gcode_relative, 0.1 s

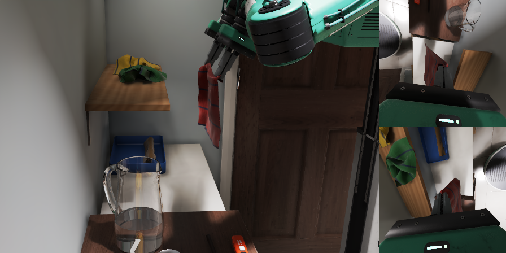R 440 -132 423, 45 -1 -89, -89 0 -45, 3. L 440 74 424, 45 0 -89, 89 1 45, 2. Base. Camera 639 1175 618, -10 -95 -30, -99 10 2

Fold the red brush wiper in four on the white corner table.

T1 G91 G1 X-0.8 Y-0.1 Z-8.2 A0.0 B0.0 C0.0 S3.7
T2 G91 G1 X0.3 Y-0.1 Z-9.1 A0.0 B0.0 C0.0 S2.7
